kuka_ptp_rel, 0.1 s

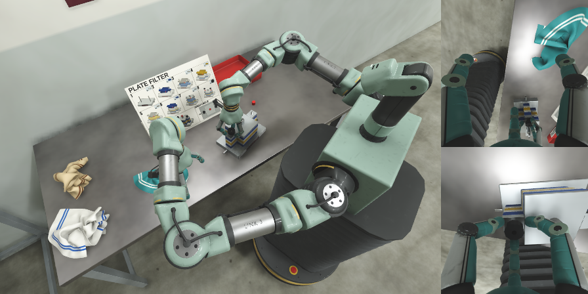R joints 105 4 -104 88 -103 94 -2, 474 57 127, 1 0 -100, -58 -82 0, 42, tips 0 -29 146, 25 15 147, -25 15 147. L joints 108 62 -92 105 -123 127 21, 448 362 210, 0 0 -100, 93 38 0, 142, tips 0 82 147, 71 -41 147, -71 -41 147. Torso joints 351. Base. Camera 83 548 913, 39 -41 -82, -77 -63 -5

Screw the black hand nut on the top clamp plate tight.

R: GRIP(41.9)
